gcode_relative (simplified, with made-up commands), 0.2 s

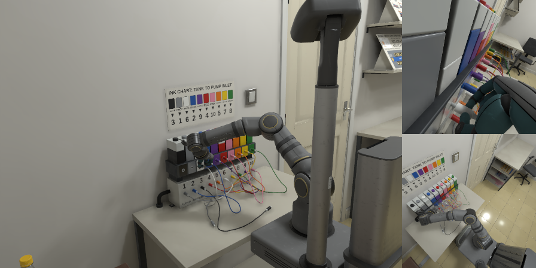R 585 72 179, 43 0 -90, 0 -100 0, 2, tips 15 28 90, 15 47 92, 5 38 52. Base. Camera -465 825 696, 79 -56 -26, -59 -81 -5

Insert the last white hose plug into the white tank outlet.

G91 G1 X5.8 Y1.2 Z-0.4 A0.0 B0.0 C0.0 S0.5
